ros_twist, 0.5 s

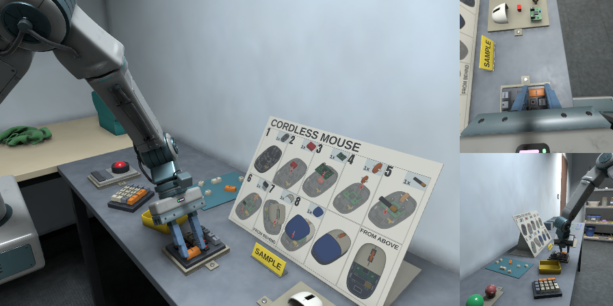R 430 -283 46, 2 -51 -86, -100 -4 0, 33. Camera 138 -791 505, 57 73 -38, 79 -62 -1

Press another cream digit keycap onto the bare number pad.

twist: {linear: {x: 0.000, y: 0.000, z: 0.004}, angular: {x: -0.01, y: 0.00, z: 0.00}}
gripper: {position: 0.048}
